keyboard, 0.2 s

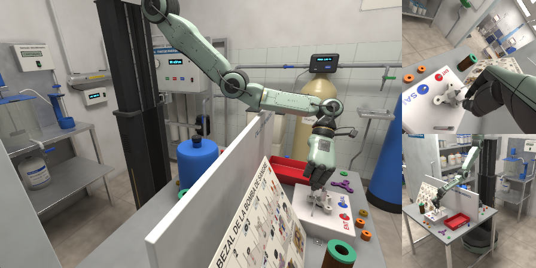R 366 439 561, -18 98 7, -37 0 -93, 0, tips 20 46 148, 22 68 150, 8 54 76, -14 51 67. Base. Camera 576, -2 38 92, 100 5 0

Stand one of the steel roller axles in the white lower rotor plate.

> w1 k1
